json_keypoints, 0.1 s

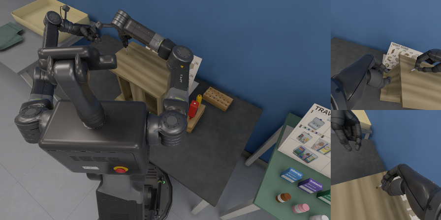R 585 37 403, 0 2 -100, 99 13 0, 0, tips 15 42 124, 24 55 125, 6 52 124, -10 43 57, -22 41 52. L 619 198 401, -34 -73 -59, -94 24 24, 5, tips 15 -33 125, 16 -62 126, 7 -44 74, -9 -40 66, -22 -39 59. Base. Camera -283 -210 1050, 56 2 -83, 3 -100 0
{"right": {"points": [584.4, 34.3, 522.6, 574.6, 35.4, 402.6, 594.5, 37.9, 402.7], "thumb": [14.9, 41.5, 123.9], "index": [23.7, 55.4, 125.1], "middle": [6.3, 52.3, 123.7], "ring": [-9.9, 42.6, 57.1], "little": [-22.0, 40.8, 51.9]}, "left": {"points": [660.0, 285.5, 472.5, 607.5, 200.8, 404.5, 630.9, 194.7, 398.4], "thumb": [15.2, -32.6, 124.6], "index": [15.5, -61.6, 125.6], "middle": [6.5, -43.6, 74.4], "ring": [-9.5, -40.1, 65.5], "little": [-21.6, -39.0, 59.3]}, "base": [0.0, 0.0, 0.000]}

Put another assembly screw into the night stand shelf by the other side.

{"right": {"points": [579.1, 26.7, 514.7, 571.3, 33.6, 394.8, 591.2, 36.1, 395.3], "thumb": [15.7, 44.8, 123.0], "index": [22.9, 52.2, 124.0], "middle": [5.5, 51.1, 123.1], "ring": [-10.0, 42.8, 56.9], "little": [-21.7, 40.8, 51.8]}, "left": {"points": [660.0, 284.8, 472.8, 607.2, 200.3, 404.6, 631.1, 194.2, 398.5], "index": [15.4, -61.9, 125.0], "middle": [6.5, -43.6, 74.5], "ring": [-9.4, -40.1, 65.6], "little": [-21.5, -39.0, 59.4]}}
